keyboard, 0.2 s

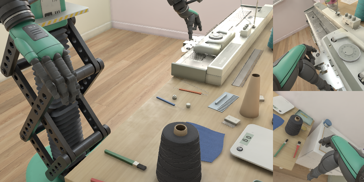R -179 298 548, 0 100 0, 79 0 -61, 96, tips 15 -12 123, 21 106 124, 4 106 125, -13 107 122, -28 104 102. L 268 489 1395, 22 97 -13, -52 0 -85, 83, tips 15 17 121, 16 -109 122, 5 -55 99, -13 -56 104, -26 -71 106. Camera 586, -2 50 87, 100 4 0

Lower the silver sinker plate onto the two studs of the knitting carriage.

L> x11 middle 1 2 -3 ring 1 3 -13 little 1 9 -28
